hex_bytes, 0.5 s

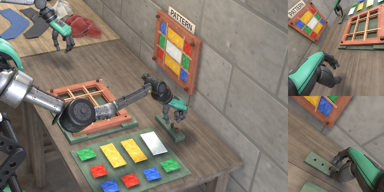R 188 1104 1455, 1 100 0, 88 0 48, 27, tips 15 26 125, 23 67 126, 6 68 126, -10 41 66, -22 40 59. L -295 1043 1856, 0 100 0, -96 0 29, 26, tips 15 -26 125, 24 -67 126, 7 -67 125, -10 -40 66, -22 -39 59. Base. Camera 1159, 4 57 82, 100 -7 0

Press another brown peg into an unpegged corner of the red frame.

8067FB8C3800800800F2480285E7FA8017807FD8007917FB800800800800800800800800800800800800B99800800800800800800800800800800800800800800800800800800
